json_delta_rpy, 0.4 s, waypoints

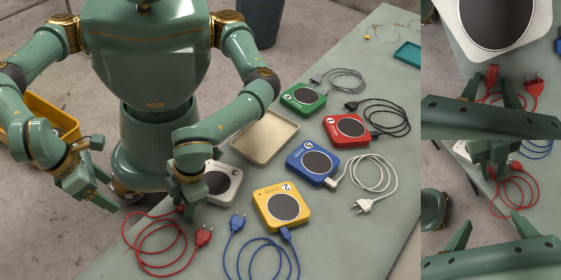R 712 -77 97, -2 51 -86, 95 28 15, 80. L 708 80 13, 6 -12 -99, 90 43 0, 42. Camera 1213 80 798, -67 8 -74, 9 100 3

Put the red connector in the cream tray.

{"right": {"position": {"x": 0.2, "y": -0.2, "z": -0.3}}, "left": {"position": {"x": 0.5, "y": -0.2, "z": 0.1}, "grip": 0.00}}
